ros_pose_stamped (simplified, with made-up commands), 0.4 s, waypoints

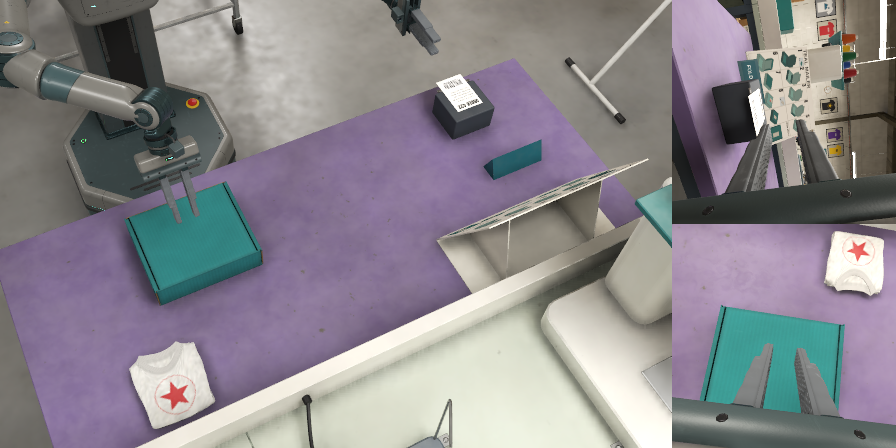R 852 -82 182, 42 0 -91, 0 -100 0, 30. L 591 716 129, 100 0 0, 0 0 100, 33. Base. Camera 1878 -271 1669, -48 27 -84, 45 89 2
right_pose: {position: {x: 0.8518, y: -0.0822, z: 0.1816}, orientation: {x: -0.976, y: -0.001, z: -0.217, w: 0.001}}
right_gripper: {position: 0.0296}
left_pose: {position: {x: 0.5913, y: 0.7161, z: 0.1293}, orientation: {x: 0.501, y: 0.499, z: 0.499, w: 0.501}}
left_gripper: {position: 0.0332}
base: {forward: 0.0000, left: 0.0000, turn_left: 0.000}

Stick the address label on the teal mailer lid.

right_pose: {position: {x: 0.8521, y: -0.0820, z: 0.1815}, orientation: {x: -0.976, y: -0.001, z: -0.217, w: 0.001}}
left_pose: {position: {x: 0.6143, y: 0.7184, z: 0.0877}, orientation: {x: 0.501, y: 0.499, z: 0.498, w: 0.502}}
base: {forward: 0.0001, left: -0.0001, turn_left: 0.000}
